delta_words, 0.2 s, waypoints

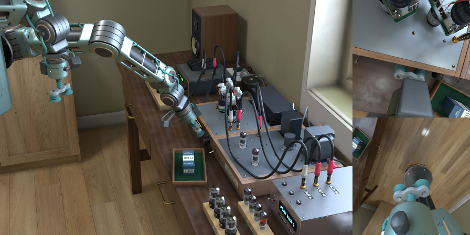R -321 637 1297, 0 100 0, -50 0 -87, 40. L 67 979 1689, 49 86 13, 26 0 -96, 40. Camera 1010, -1 48 88, 100 2 0

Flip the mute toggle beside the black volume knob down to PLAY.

R right 0 L right 1 down 12 away 1 tipaway 0
